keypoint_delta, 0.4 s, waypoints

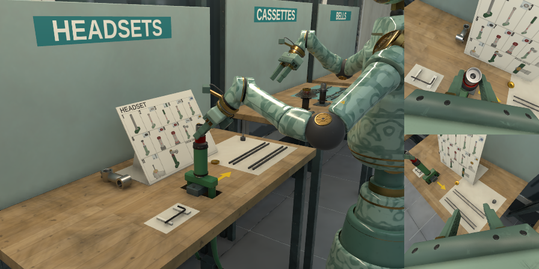R 318 234 1524, -63 76 -17, -27 0 96, 53. L -10 345 1094, -62 73 29, 43 0 91, 34. Base. Camera 1349, 0 30 95, 100 1 0

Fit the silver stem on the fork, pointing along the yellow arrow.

R500500500 L501500499508500515494500484 B500500500
